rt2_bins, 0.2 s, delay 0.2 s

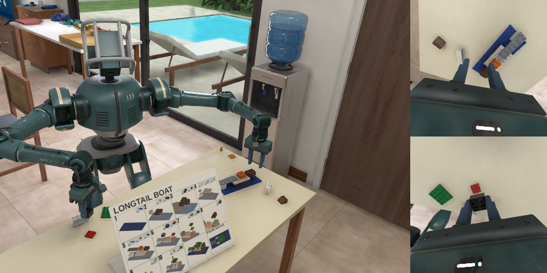R 455 -208 125, 0 0 -100, 73 -68 0, 30. L 450 520 156, -1 0 -100, -86 -51 1, 41. Base. Camera 1513 -333 967, -78 43 -46, 46 89 6

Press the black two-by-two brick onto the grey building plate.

0 128 128 128 128 128 128 227 128 128 128 128 128 128 159 128 128 128
